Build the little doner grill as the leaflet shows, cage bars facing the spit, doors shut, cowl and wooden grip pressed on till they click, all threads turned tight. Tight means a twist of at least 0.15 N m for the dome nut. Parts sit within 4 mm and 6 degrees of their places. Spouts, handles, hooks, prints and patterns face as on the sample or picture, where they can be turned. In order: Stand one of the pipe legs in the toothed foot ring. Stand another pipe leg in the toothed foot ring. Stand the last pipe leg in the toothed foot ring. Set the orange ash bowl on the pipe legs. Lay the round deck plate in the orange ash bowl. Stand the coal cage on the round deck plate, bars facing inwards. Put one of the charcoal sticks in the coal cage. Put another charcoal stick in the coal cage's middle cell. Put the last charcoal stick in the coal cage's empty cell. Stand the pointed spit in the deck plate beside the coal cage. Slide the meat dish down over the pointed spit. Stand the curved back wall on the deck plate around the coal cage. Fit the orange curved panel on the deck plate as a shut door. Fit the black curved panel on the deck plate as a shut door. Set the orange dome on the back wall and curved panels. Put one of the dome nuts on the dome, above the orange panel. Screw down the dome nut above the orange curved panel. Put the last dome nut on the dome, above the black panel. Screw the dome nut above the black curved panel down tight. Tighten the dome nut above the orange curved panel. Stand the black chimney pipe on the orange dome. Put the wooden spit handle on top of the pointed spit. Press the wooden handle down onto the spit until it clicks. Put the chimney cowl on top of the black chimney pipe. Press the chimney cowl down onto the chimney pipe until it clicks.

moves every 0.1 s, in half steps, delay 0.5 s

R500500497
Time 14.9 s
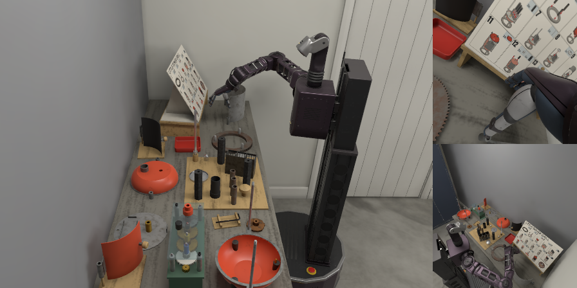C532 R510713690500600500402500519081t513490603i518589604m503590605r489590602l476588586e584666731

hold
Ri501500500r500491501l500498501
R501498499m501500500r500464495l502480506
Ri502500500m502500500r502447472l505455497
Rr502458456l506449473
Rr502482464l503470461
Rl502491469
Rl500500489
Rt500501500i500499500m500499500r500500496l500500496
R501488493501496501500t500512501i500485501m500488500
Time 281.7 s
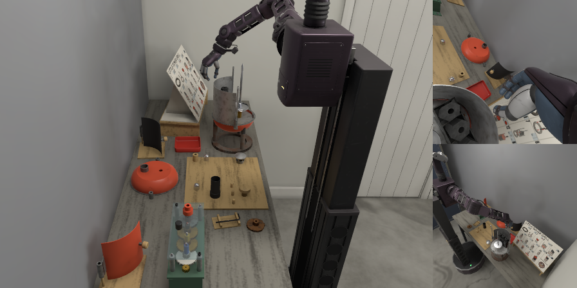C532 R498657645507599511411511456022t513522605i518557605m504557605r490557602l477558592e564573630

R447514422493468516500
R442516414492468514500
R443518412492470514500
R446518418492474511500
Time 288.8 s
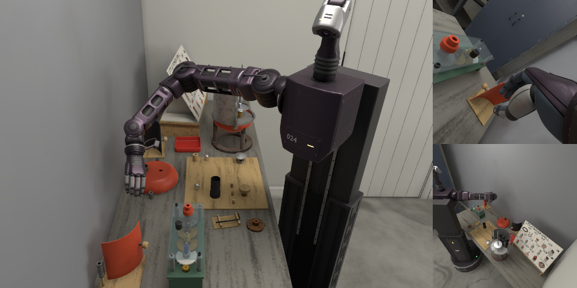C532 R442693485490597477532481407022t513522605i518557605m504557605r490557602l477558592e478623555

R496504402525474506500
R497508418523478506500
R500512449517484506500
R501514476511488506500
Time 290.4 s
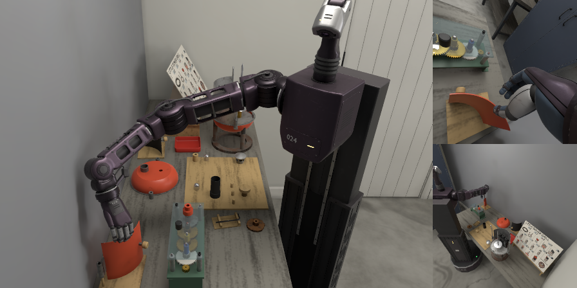C532 R438698445489599513566517427022t513522605i518557605m504557605r490557602l477558592e470632499

R503510500
hold
hold
hold
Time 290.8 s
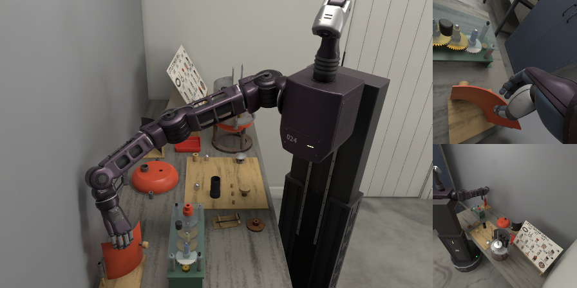C532 R437707445488598513566517427022t513522605i518557605m504557605r490557602l477558592e473637494

hold
hold
R504498501
hold
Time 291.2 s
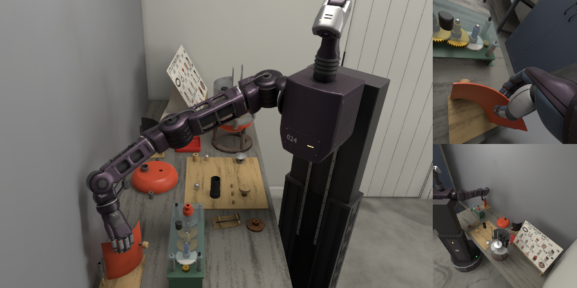C532 R437709445488598513566518427022t513522605i518557605m504557605r490557602l477558592e475639491

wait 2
Rt500506500i500495500m500495500r500496500l500495500
hold
Rt500505500i500495500m500495500r500496500l500494500
Rt500505500i500495500m500495500r500496500l500494500
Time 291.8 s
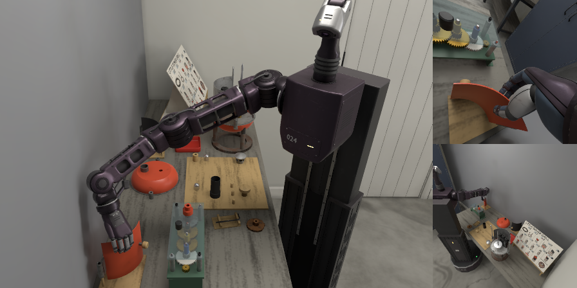C532 R437709446488598513566518427022t513522605i518557605m504557605r490557602l477558592e475639492

Rt500505500i500495500m500495500r500496500l500494500
Rt500505500i500495500m500495500r500496500l500494499
Rt500505500i500494500m500495500r500496500l500494499
Rt500505500i500494500m500495500r500496500
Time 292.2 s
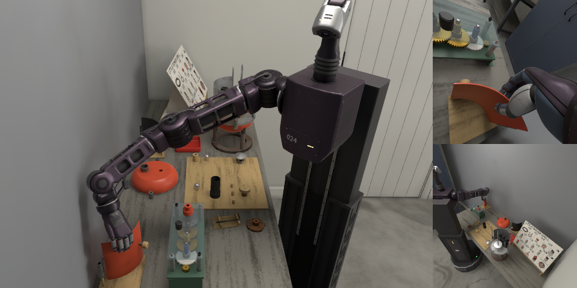C532 R437709446488598513566518427013t513527605i518552605m504552605r490554602l477554592e475639492

Rt501513495i499494497m500498498r500493500l500497500
Rt503525487i498488493m500495496
Rt505534479i498483490m500492495
Rt505531481m501491495r501495498
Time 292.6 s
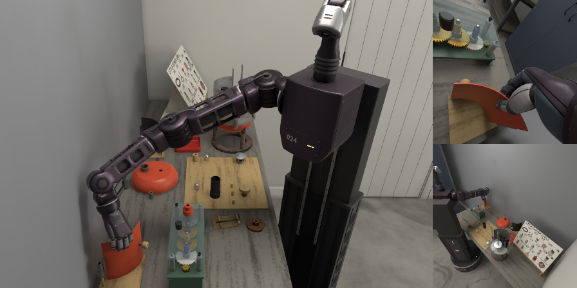C532 R437709446488598513566518427002t513532605i518547606m504546606r490549602l477546592e475639492

Ri500481490m501490495l500499500
R503494500t504530482
R501486501
R501476501
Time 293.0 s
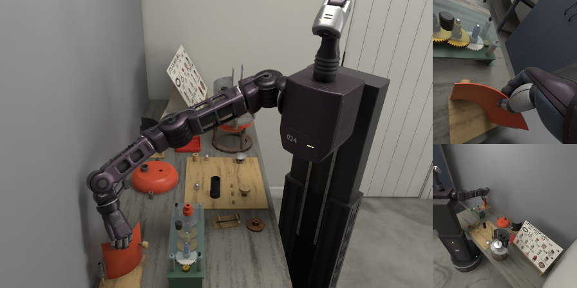C532 R437709446488598513566518427000t513535604i516546605m503545605r490543602l477543592e475639492

R504466501
R506456500
R504454501
R503458500
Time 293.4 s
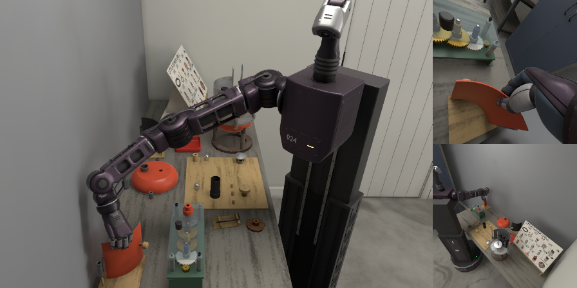C532 R437709446488598513566518427000t513536604i517546605m503545605r490541602l476542592e475639492

R504470499
R504476499
R504486501
Rt503530482i500479490m501492496r500499499
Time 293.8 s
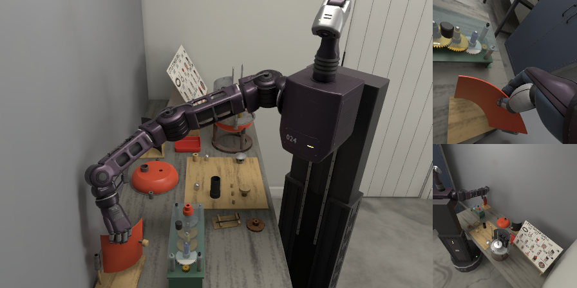C532 R437702446488598513566518427000t513536604i516546605m503544604r490540601l476542592e472636496

hold
hold
R506482500
R507468499e493478510
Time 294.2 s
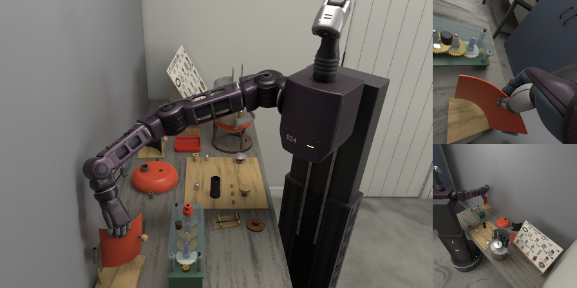C532 R437697446488598513566518427000t513536604i516546605m503544604r490540601l476542592e471633499

R511450500500498500500e490470518
R517440503e487468524
R528428503500500497500t501530482r499500500e489464537
R538418504500500497500e487452541
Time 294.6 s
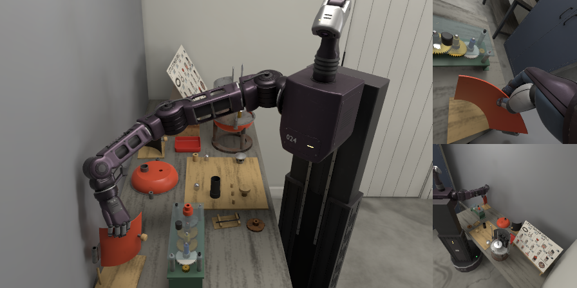C532 R437697446488598513566518427000t513536604i516546606m502544604r490540601l476542592e470633499

R555412504e489446548
R568408505500500497500t500529483r501498499e493448552
R579410505e496452550
R586414507500498497500e502450544
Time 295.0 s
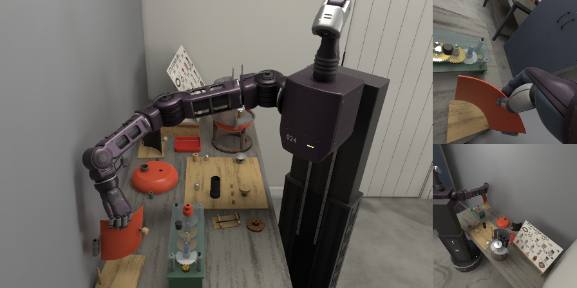C532 R439688446488598513567517428000t514536604i516546606m502544604r490540601l476542592e469628503

R591420508e501456535
R592424507e503462528
R595426507500500497500e504468524
R598428507e504472518
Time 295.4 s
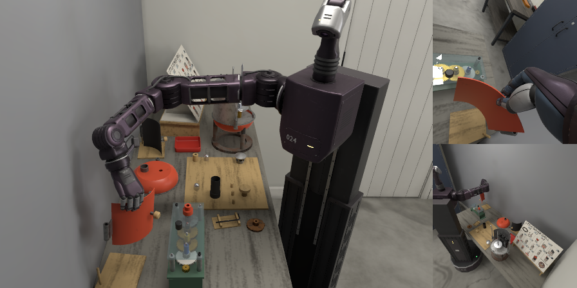C532 R450670447490599513567516428000t514536604i516546606m502544605r490540601l476542592e467618513

R600432507501500496500e504474513
R602432505t499529483i499478489e504470507
R603434507e504470501
R602434505e504468496
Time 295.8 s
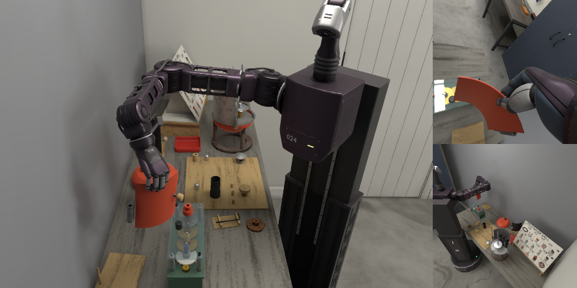C532 R468655448490599513568516428000t514536604i516546606m502544605r490540601l476542592e467609521

R602438505500498497500t498529483i498480490e506462489
R598442504e507460484
R589448504e507462482
R579454505e508466480
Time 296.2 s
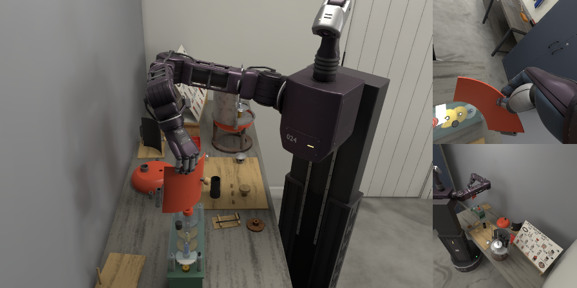C532 R487642450492599513568515429000t514536604i518546606m502544605r490540601l476542592e468603524

R566460504e507470482
R551468503e507476484
R538476501e506480489
R527484501e504486493
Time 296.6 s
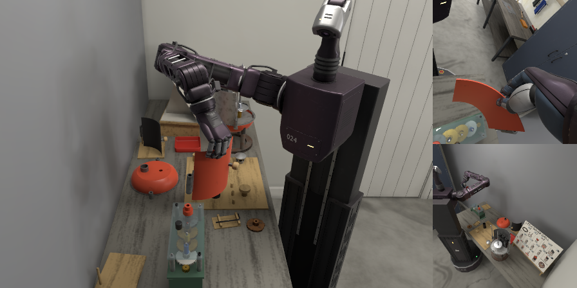C532 R507630451493599513569514429000t514536604i518546606m502544605r490540601l476542592e469595522

R517490500e501492499
Re500498500
hold
R501498499
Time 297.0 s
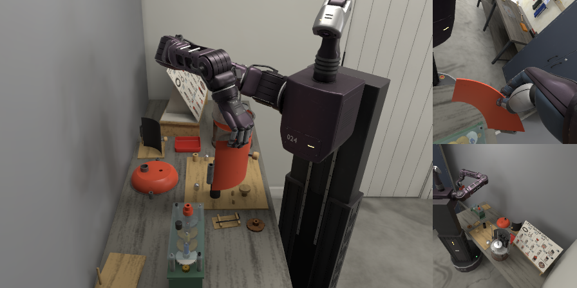C532 R519623452493599513569514429000t514536604i518546606m502544605r490540601l476542592e471589518

hold
hold
hold
R504498499t497529483i498479489
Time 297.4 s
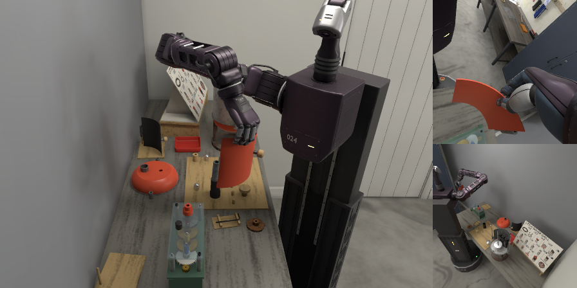C532 R521622453493599513569514429000t514536604i518546606m502544605r490540601l476542592e471587517

hold
hold
hold
B499499500
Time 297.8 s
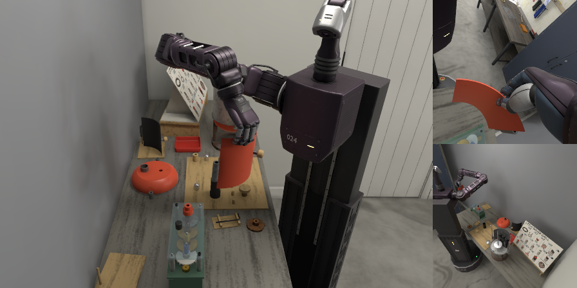C532 R521622452493599513569514429000t514536604i518546606m502544605r490540601l476542592e471587516

B495497500
B489493500
B483490500
B478486500
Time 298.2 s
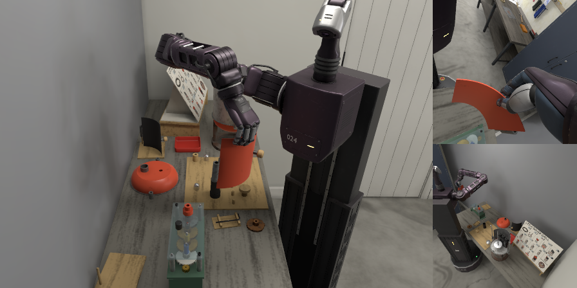C532 R521622452493599513569514429000t513536604i518546606m502544605r490540601l476542592e471587516

B473483500
B468479500
B462476500
R504498501 B458473499
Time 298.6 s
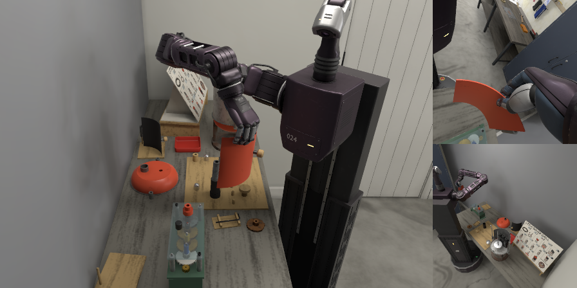C532 R521622455493599513569514429000t513535604i518546606m502544605r490540601l476542592e472587519

B454471499
R504498501500500500500t497528484 B450468500
B447467500
B444465500
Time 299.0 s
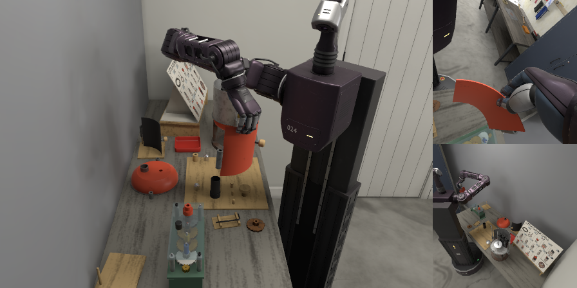C532 R524622469493599513569514429000t513535604i518546606m502544605r490540601l476542592e474587532

B441463500
B438460500
B437460499
B436460499
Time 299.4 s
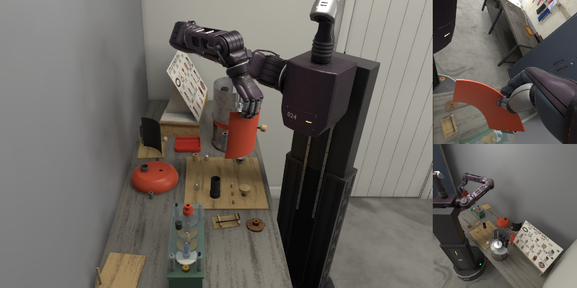C532 R528622493494599513569514429000t513535604i518546606m502544605r490540601l476542592e478587554

B436460500
B435459500
B436459500
B438460500
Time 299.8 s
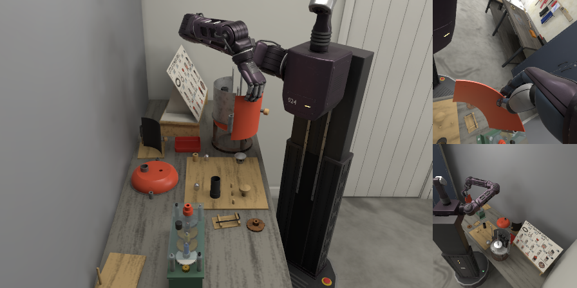C532 R533622522494599513569514429000t513535604i518546606m502544605r490540601l476542592e483587582

B439461500
B441463499
Rt496528484m502492496 B443464499
B446466500
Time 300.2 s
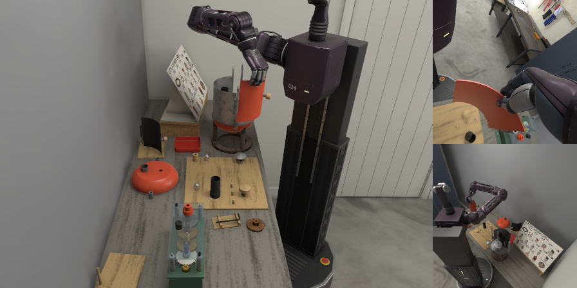C532 R538622553494599513569514429000t513535604i518546606m502544605r490540601l476542592e488587614

B449468500
Rm500494497r500497498 B452470500
B457472500
B461475500
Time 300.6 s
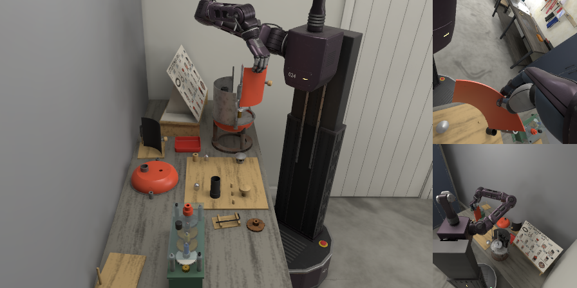C532 R543622583494599513569514429000t513535604i518546606m502544605r490540601l476542592e493587644

B466479500
B472482500
B477485500
R501498493 B482488500
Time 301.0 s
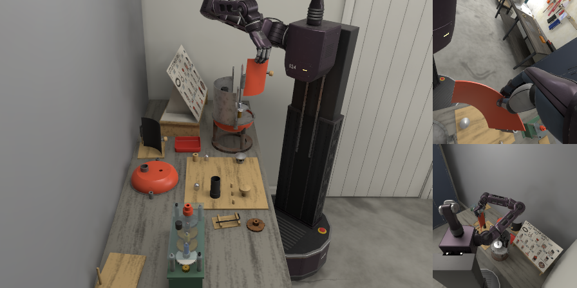C532 R548622608494599513569514429000t513535604i518545605m504544605r490540601l476542592e498587669

B488492500
B493496500
hold
hold
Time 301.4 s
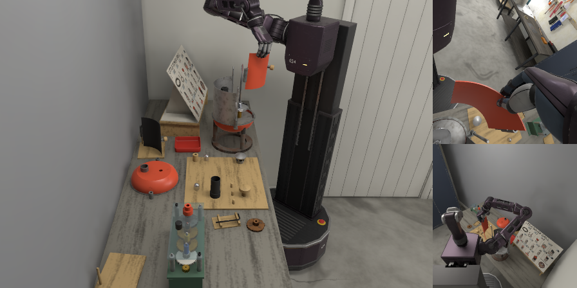C532 R551622624493599513569514429000t512535604i518545605m503545605r489540601l476542592e501587686

hold
hold
hold
hold
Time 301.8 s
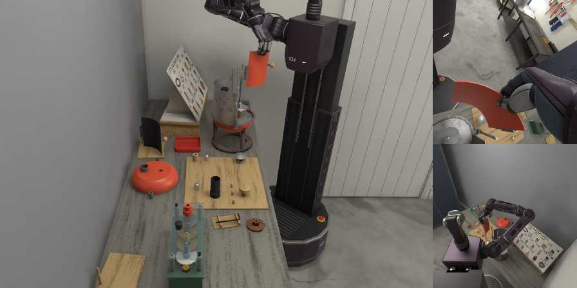C532 R551622629494599513569513429000t512535604i518545605m503545605r489540601l476542592e502587693

hold
hold
hold
hold
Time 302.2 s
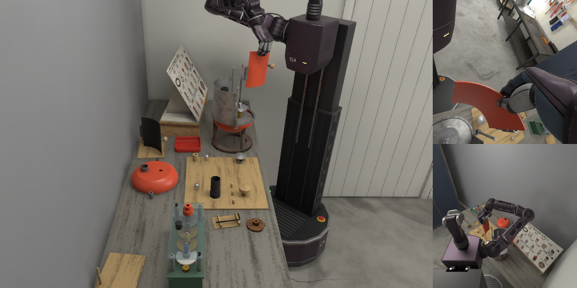C532 R551622628494599513569514429000t512535604i518545605m503545605r489540601l476542592e502587693

R499500501500498500500
R490504504499496501500
R480506509499492501500
R470506513499488501500
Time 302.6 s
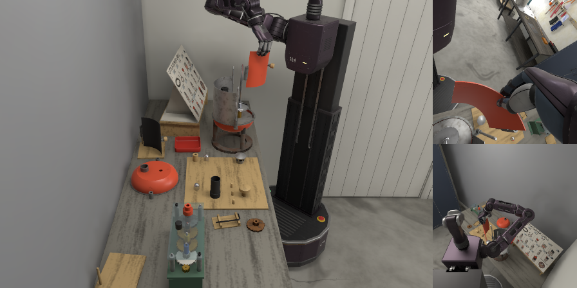C532 R551622628494599513569514429000t512535604i518545605m503545605r489540601l476542592e502587693

R470510513500488500500
R477514509501490499500
R490516504504492499500
R500514500504494499500
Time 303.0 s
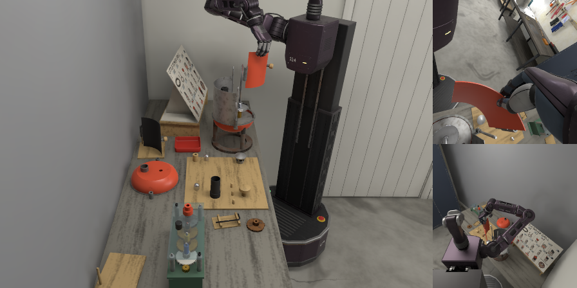C532 R550623629493599512570513430000t512535604i518545605m503545605r489540601l476542592e502588693

R504508499
hold
hold
hold
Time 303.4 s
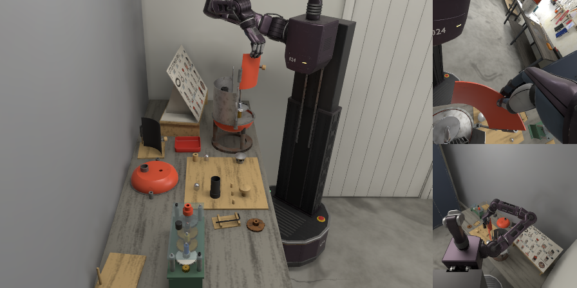C532 R544626631493599511576513436000t512535604i518545605m503545605r489541601l476542592e500593697

R503496500500502500500
R503496500500504500500
R503496500500506500500
R503496500500506500500
